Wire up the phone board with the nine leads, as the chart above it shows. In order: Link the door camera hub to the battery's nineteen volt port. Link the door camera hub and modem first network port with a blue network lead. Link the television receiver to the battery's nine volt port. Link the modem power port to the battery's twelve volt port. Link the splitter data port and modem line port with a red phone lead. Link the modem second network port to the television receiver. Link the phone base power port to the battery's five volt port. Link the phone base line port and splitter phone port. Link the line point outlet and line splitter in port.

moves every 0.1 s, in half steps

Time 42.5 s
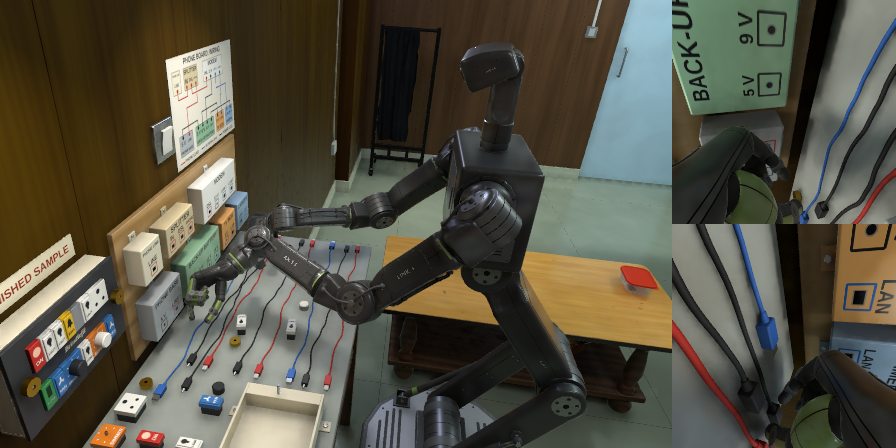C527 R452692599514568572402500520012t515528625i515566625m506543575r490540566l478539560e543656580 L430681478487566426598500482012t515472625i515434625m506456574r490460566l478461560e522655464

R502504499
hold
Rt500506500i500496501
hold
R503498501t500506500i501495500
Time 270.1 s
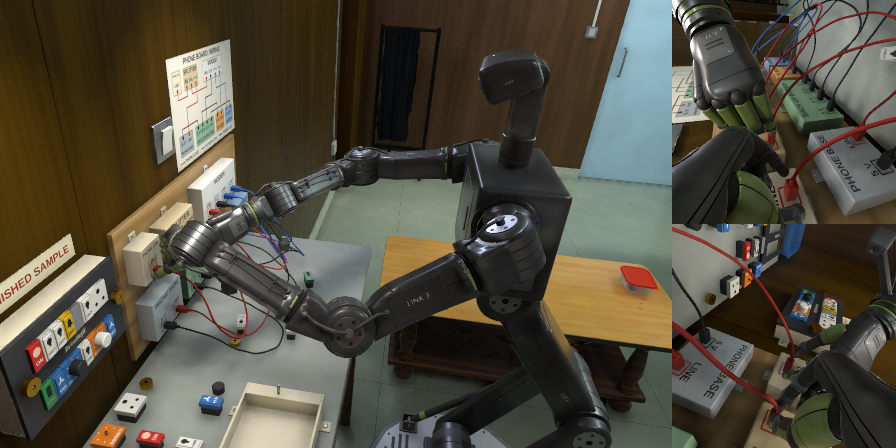C527 R426636486409537516482498402000t515538624i517555626m506544572r490540564l479539557e525614558 L418639464428567517479502402019t516477624i515430626m506457574r490460566l479461559e512633418

R500498506t501507498i501492498m500500497r500500497l501501497
R498500507t500505498i500494498m500500497r500500497
R496500508t500506498i500493497m500500497r500500497l501501498
R495498510t501508498i501492497m500500497r500501497l500500498
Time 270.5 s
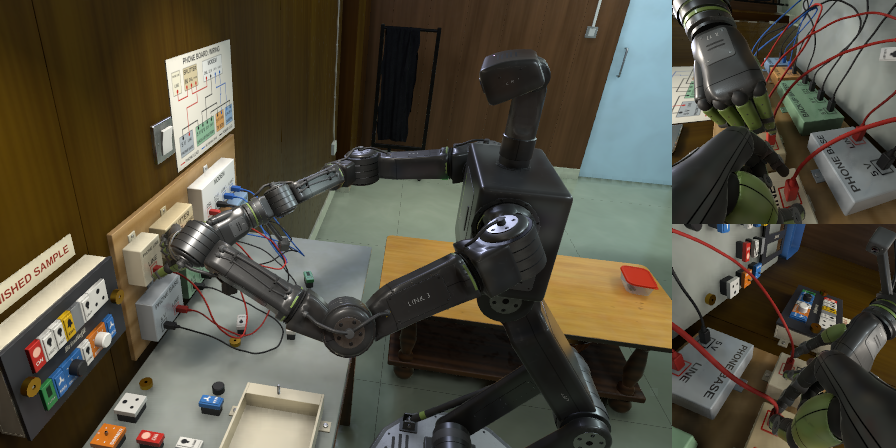C527 R426636486409537515483498402000t515537624i516554626m506544569r491540561l479540555e525614558 L418639464427567517479502402019t516477624i515430626m506457574r490460566l479461559e512633418

R493498511t501510497i501491497m500500497l500500498
Rt501510497i501491497m500500497r500501498l500500498
Rt501511496i501490496m500500497r499501498l500501498
Rt501512496i502489496
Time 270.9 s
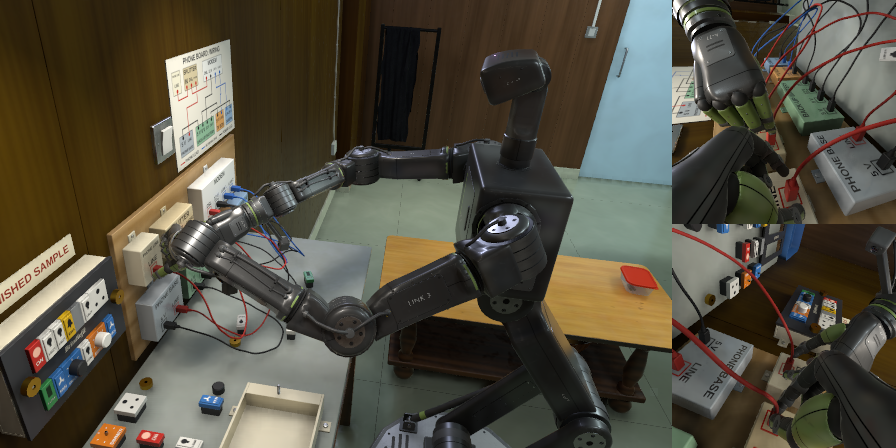C527 R426636486409538515483498402000t515538624i516553625m506544565r490541558l479540552e525613558 L418639464427567517479502402019t516477624i515430626m506457574r490460566l479461559e512633418

Rm500501498r499501498
Rl500501499
hold
Rr500501499
Rt502513496i502487495
R491498509t502514495
R489498510i502486494
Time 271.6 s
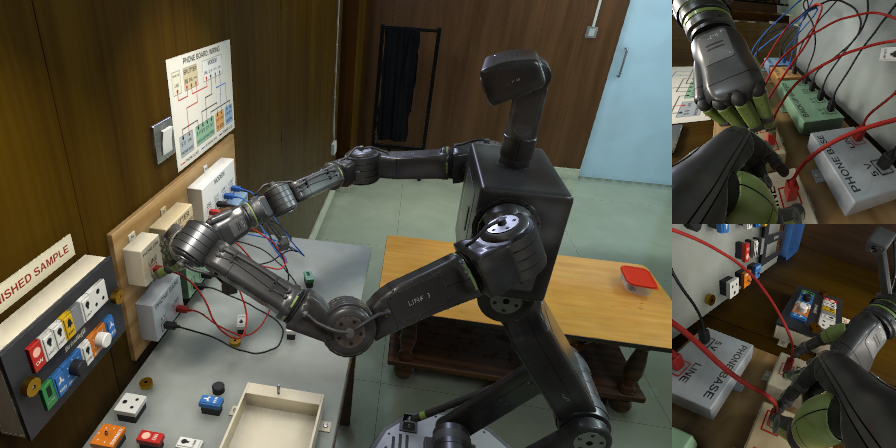C527 R426636486409538515483498402000t515538624i517552625m506545563r490542556l478542551e525613557 L418639464427567517479502402019t516477624i515430626m506457574r490460566l479461559e512633418

R485500513
R484500516
R482500521
R480502522
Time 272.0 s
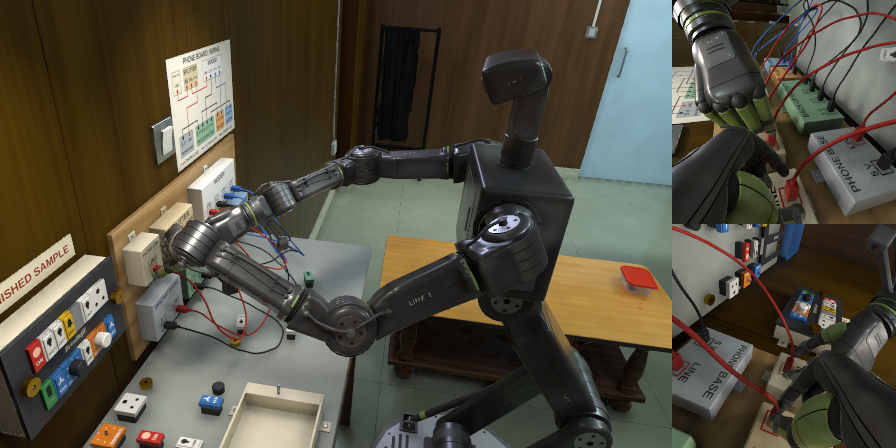C527 R426636486409538514483497401000t515538624i516553625m506545563r490542556l478542551e524613557 L419639463427567517479502402019t516477624i515430626m506457574r490460566l479461559e512633418

R479502524
R477502527
R474504530
R472504530
